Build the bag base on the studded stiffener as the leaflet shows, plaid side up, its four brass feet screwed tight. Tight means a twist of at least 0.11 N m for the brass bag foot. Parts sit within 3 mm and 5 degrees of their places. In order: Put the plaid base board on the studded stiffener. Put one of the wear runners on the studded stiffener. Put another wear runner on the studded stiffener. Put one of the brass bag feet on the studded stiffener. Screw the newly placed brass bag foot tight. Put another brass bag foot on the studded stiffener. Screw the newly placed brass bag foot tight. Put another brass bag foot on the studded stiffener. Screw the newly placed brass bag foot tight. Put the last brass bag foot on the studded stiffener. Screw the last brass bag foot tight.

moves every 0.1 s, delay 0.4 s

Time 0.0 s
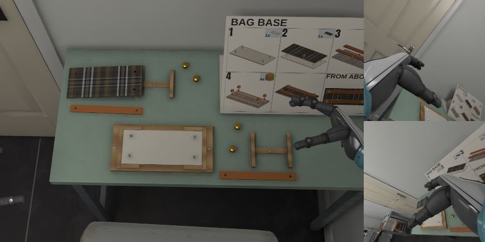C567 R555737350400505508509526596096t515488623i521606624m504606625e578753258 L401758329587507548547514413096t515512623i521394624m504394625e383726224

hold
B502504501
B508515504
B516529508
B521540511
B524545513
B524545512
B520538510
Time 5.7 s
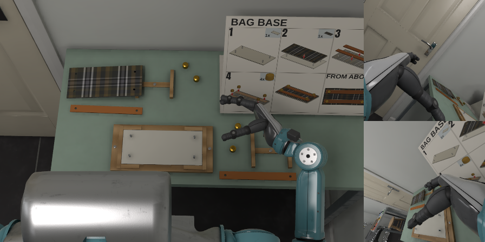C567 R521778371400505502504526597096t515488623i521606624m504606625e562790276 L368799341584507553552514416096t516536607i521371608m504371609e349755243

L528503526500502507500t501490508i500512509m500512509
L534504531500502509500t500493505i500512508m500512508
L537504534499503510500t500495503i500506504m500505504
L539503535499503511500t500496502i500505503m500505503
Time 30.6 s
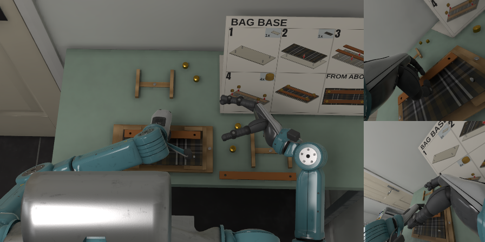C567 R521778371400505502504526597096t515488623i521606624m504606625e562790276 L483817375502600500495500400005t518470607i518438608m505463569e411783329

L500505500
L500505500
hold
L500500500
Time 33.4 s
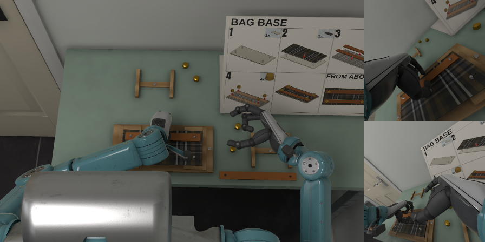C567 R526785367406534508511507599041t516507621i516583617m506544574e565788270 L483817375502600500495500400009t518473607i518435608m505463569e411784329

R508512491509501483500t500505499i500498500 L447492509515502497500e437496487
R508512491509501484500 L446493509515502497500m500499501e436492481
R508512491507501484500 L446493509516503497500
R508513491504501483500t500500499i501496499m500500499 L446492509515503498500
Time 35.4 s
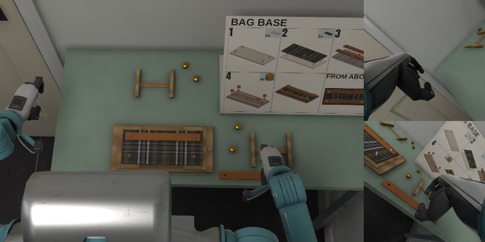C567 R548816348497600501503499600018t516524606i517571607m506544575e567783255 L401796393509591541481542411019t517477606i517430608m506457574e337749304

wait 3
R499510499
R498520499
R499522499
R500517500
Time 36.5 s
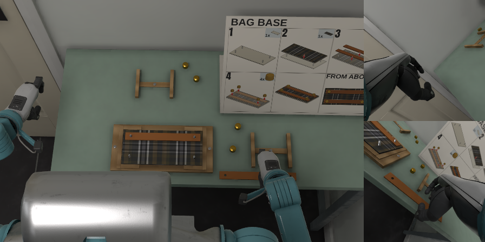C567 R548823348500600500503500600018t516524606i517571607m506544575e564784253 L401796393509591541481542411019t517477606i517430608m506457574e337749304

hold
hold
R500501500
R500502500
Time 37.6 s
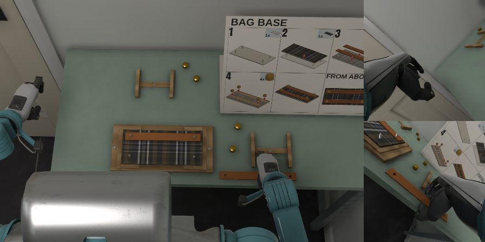C567 R548827348500600500503500600018t516524606i517570607m506544575e563784253 L401796393509591541481542411019t517477606i517430608m506457574e337749304

Rt500501500i501495500
Rt500502500i501495500
Rt500503500i500495500
Rt500500499i500498499m500500499
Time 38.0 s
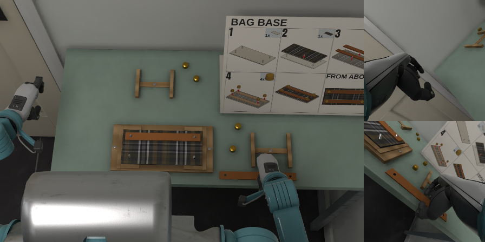C567 R548826347500600500503500600011t517528606i517566608m506544575e563784253 L401796393509591541481542411019t517477606i517430608m506457574e337749304

Rt501503498i501496497m500500497
Rt501507497i502494496
Ri501493496m500500497
Rt500506497m499497499
Rm499497499
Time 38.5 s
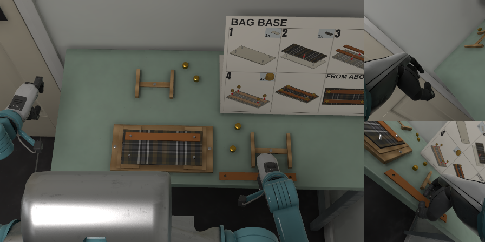C567 R548826347500600500503500600009t517529607i518562609m506544574e563784253 L401796393509591541481542411019t517477606i517430608m506457574e337749304

Rm499497499
Rm500497499
Rm500497499
Rm500498498
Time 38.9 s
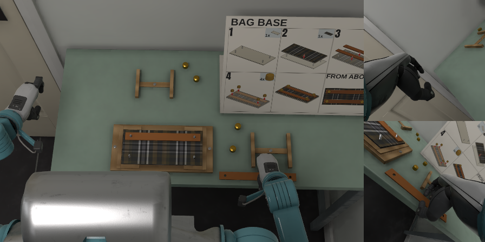C567 R548826347500600500503500600007t518530607i518562608m506542571e563784253 L401796393509591541481542411019t517477606i517430608m506457574e337749304

hold
hold
hold
hold
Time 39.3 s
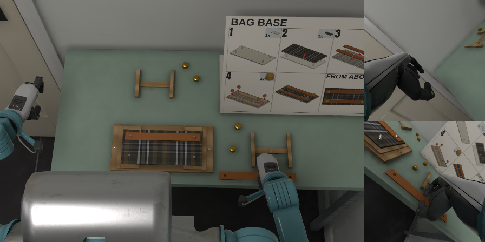C567 R548826347500600500503500600005t518530607i518562608m506538570e563784253 L401796393509591541481542411019t517477606i517430608m506457574e337749304

R500495500
R500489500
R500480501
R499473502
R491467505
R480466511
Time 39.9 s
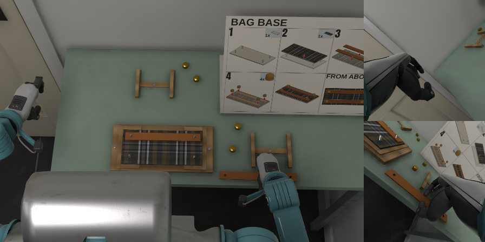C567 R548824347500600500503500600005t518530607i518562608m505538569e564784253 L401796393509591541481542411019t517477606i517430608m506457574e337749304

R467473518e490517542
R458481523
R453486524
R451489522
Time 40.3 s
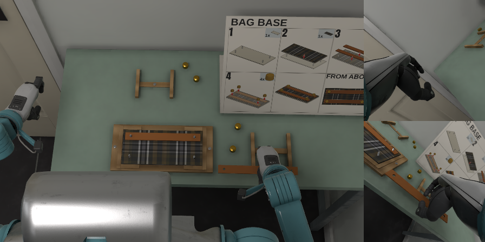C567 R545812349500600500503500600005t518530607i518562608m505538569e566784257 L401795393509591541481542411019t517477606i517430608m506457574e337749304

R449494519
R447500515
R446507509
R447513503
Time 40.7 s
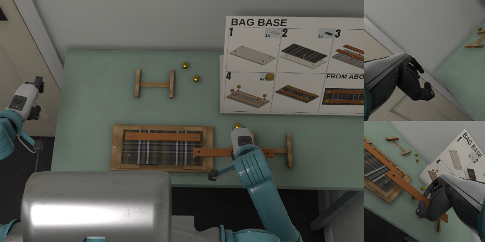C567 R527805359500600500503500600005t518530607i518562608m505538569e559791277 L401796393509591541482542411019t517477606i517430608m506457574e337749304

R450517499e475504508
R454518497e489499513
R465515498e497497514 L500500500
R477511498e496498508
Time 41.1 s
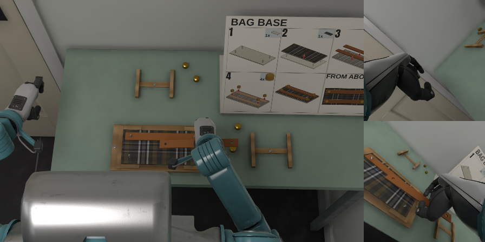C567 R504806364500600500503500600005t518530607i518562608m505538569e544796291 L401796393509591541482542411019t517477606i517430608m506457574e337749305

R486506498
R491504499
R494502500
R497501500
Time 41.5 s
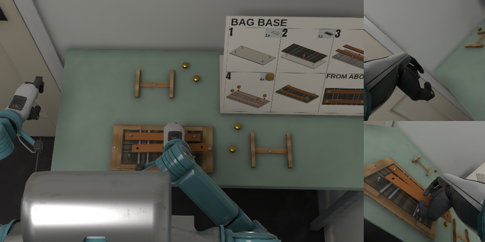C567 R487813364501600500503500600005t518530607i518562608m505538569e537796297 L401796393509591541481542411019t517477606i517430608m506457574e337749304

R499500500
hold
hold
R500501500
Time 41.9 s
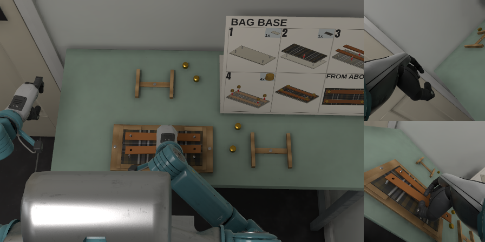C567 R483814363500600500503500600005t518530607i518562608m505538569e535797297 L401796393509591541481542411019t517477606i517430608m506457574e337749304

hold
R500500500
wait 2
R500500500500499504500e509499500
R501501499500498509500e515499496
R502502499499498511500
R501501499500499510500
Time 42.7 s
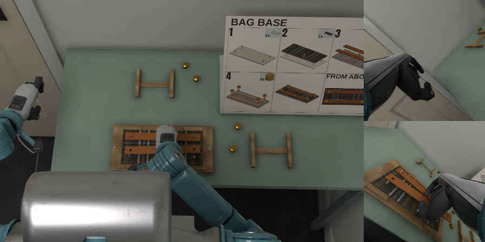C567 R483814363500600500503500600005t518530607i518562608m505538569e534797297 L401796393509591541481542411019t517477606i517430608m506457574e337749304

R500501499500499508500
R500501500500499505500
R501501500500500503500
R501500500500500502500
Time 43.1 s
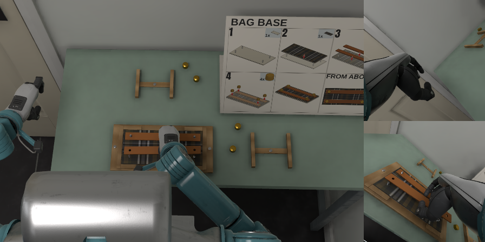C567 R483815363490599499501501600005t518530607i518562608m505538569e539797295 L401796393509591541481542411019t517477606i517430608m506457574e337749304

hold
R500500500
hold
hold
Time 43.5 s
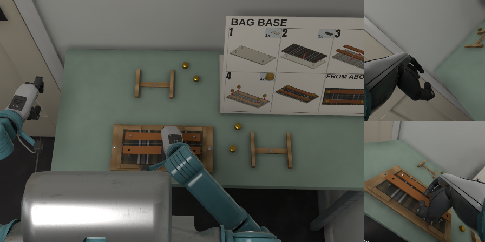C567 R483815363481598499500501600005t518530607i518562608m505538569e541797293 L401796393509591541481542411019t517477606i517430608m506457574e337749304

hold
R500501499
R500502497
R500503496500500501500
R500504496
R500504496499499501500
R499504496
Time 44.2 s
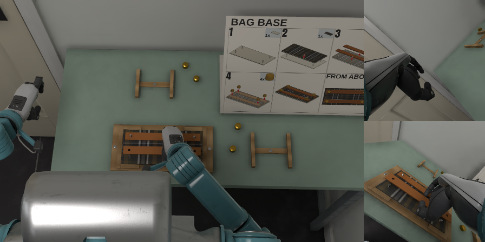C567 R483815363481598499500500600005t518530607i518562608m505538569e542797292 L401796393509591541481542411019t517477606i517430608m506457574e337749304

R499505498
R500506499
R500505500
R500505500
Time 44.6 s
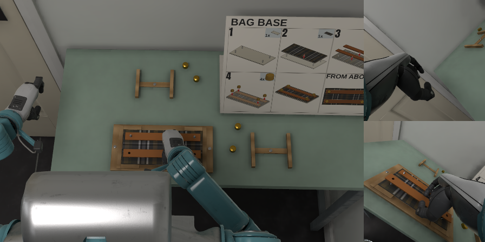C567 R483817361479598499499501600005t518530607i518562608m505538569e543797290 L401796393509591541481542411019t517477606i517430608m506457574e337749304

R500506500
R500506500
R500505500
hold
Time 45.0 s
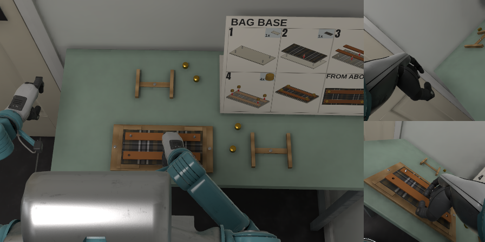C567 R483819360479598499499501600005t518530607i518562608m505538569e543797289 L401796393509591541481542411019t517477606i517430608m506457574e337749304

R500500500
hold
R500500500
hold
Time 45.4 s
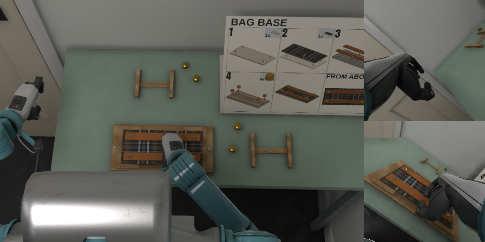C567 R482821360479598499499501600005t518530607i518562608m505538569e543797288 L401796393509591541481542411019t517477606i517430608m506457574e337749304

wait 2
Rt500505497i501494497
Rt500502499i501498499
Rt500499500i500501500
Rt500498500
Rt500497500i500502500
Rt499494501i499506500m500502502
Rt499495500i499507499m501503503
Rm501503503
Rm500503503
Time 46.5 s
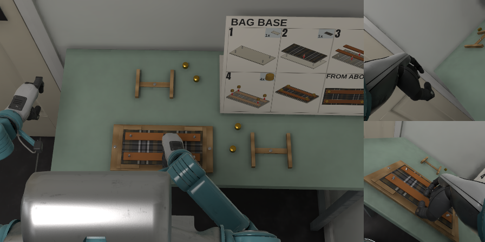C567 R483821360479598498499501600007t518529607i518563608m505538569e543797288 L401796393509591541481542411019t517477606i517430608m506457574e337749304

Ri500501500m500503503
hold
hold
R500499500
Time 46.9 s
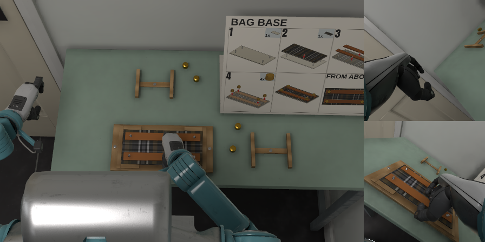C567 R483821360479598498499501600017t517523607i517570607m506541572e543797288 L401796393509591541481542411019t517477606i517430608m506457574e337749304

R500490500
R501479500
R509471501503500499500
R520469502506499499500
R534476504510498498500
